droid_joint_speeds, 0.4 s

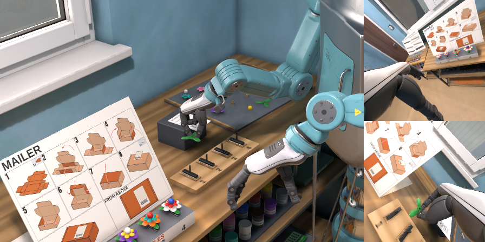R joints 21 3 -32 107 -24 -101 56, 469 -144 137, 0 -3 -100, 84 -54 1, 0, tips 15 38 125, 16 59 126, 7 45 64. L joints 39 98 -42 129 68 -47 37, 409 388 294, 0 1 -100, -99 12 0, 96, tips 15 12 123, 21 -106 124, 4 -106 125. Torso joints 332. Base. Camera 654 1257 971, -9 -87 -49, -99 13 -4

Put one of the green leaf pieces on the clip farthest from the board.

[0.06, 0.20, -0.30, -0.38, 0.22, 0.38, 0.36, 1.00, 0.000, 0.000, 0.000, 0.000, 0.000, 0.000, 0.000, 0.000, 0.000, 0.00, 0.00, 0.00, 0.00, 0.01, 0.00, -0.01, 0.00, 0.000, 0.000, 0.000, 0.000, 0.000, 0.000, 0.000, 0.000, 0.000, -0.001, 0.000, 0.000, 0.000]
